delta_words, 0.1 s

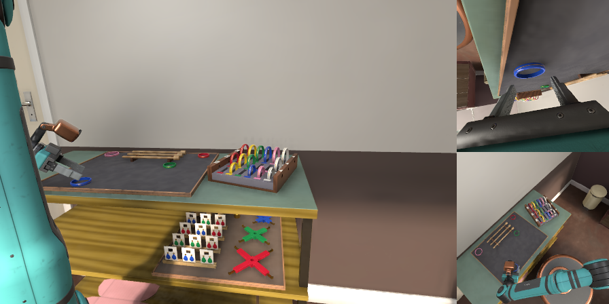R -496 268 770, 72 62 32, -40 0 92, 71. Camera 314, -1 27 96, 100 3 0

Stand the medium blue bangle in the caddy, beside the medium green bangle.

R down 20 tipaway 0
